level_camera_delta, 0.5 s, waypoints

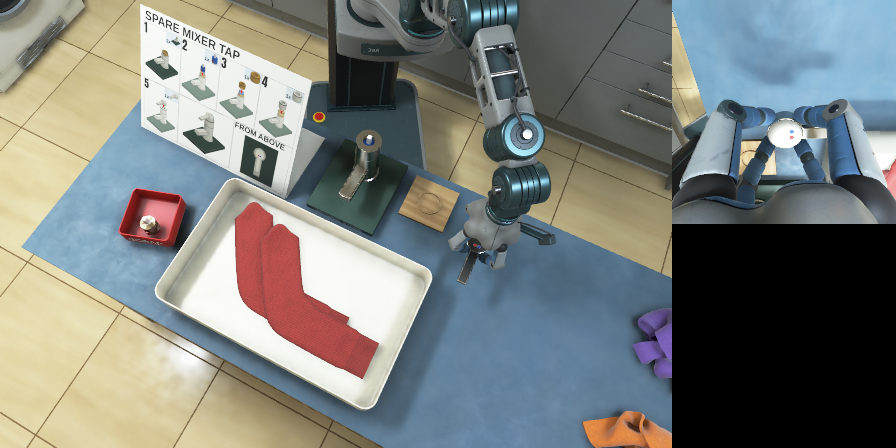R 296 973 366, 0 100 0, -96 0 -29, 40, tips 0 -28 156, 30 0 157, 0 31 157, -28 0 157. Base. Camera 1057, 0 92 39, 100 0 0

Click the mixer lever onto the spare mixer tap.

R480385517487500498485t500525487i460500476m500459475r539500476 B500500500
